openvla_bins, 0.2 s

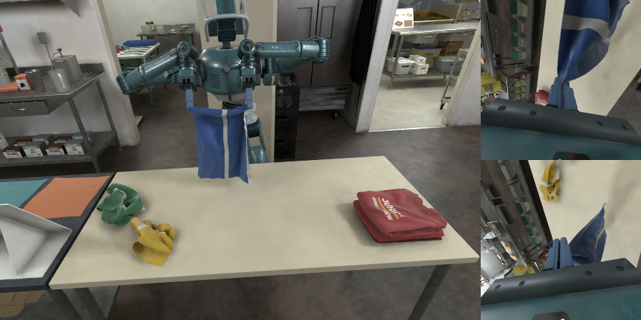R -184 -194 985, 6 100 -6, 0 6 100, 2. L 36 -200 992, 7 100 -4, 0 4 100, 4. Base. Camera 1524, -5 -85 -53

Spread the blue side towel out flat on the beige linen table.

128 128 128 128 128 128 0 128 128 128 128 128 128 14 134 155 128
